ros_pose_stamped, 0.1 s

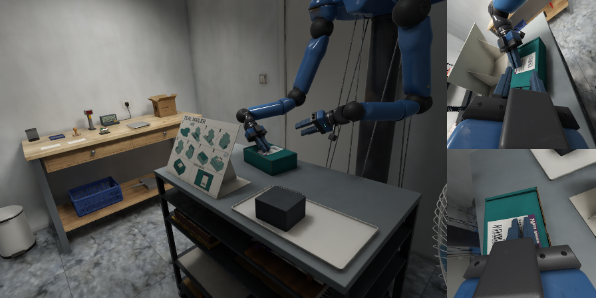R 522 -91 92, -7 79 -61, 100 6 -4, 12. L 397 7 184, 48 -79 -39, -67 -4 -74, 40. Base. Camera 1144 865 500, -37 -87 -33, -90 42 -9
right_pose: {position: {x: 0.5218, y: -0.0912, z: 0.0917}, orientation: {x: -0.620, y: -0.647, z: -0.292, w: 0.333}}
right_gripper: {position: 0.0116}
left_pose: {position: {x: 0.3975, y: 0.0067, z: 0.1841}, orientation: {x: 0.463, y: -0.692, z: 0.553, w: 0.025}}
left_gripper: {position: 0.0403}
base: {forward: 0.0000, left: 0.0000, turn_left: 0.000}

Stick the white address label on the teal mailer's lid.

right_pose: {position: {x: 0.5212, y: -0.0911, z: 0.0855}, orientation: {x: -0.623, y: -0.647, z: -0.287, w: 0.332}}
right_gripper: {position: 0.0200}
left_pose: {position: {x: 0.3996, y: 0.0060, z: 0.1831}, orientation: {x: 0.463, y: -0.692, z: 0.553, w: 0.026}}
base: {forward: 0.0001, left: 0.0000, turn_left: 0.000}
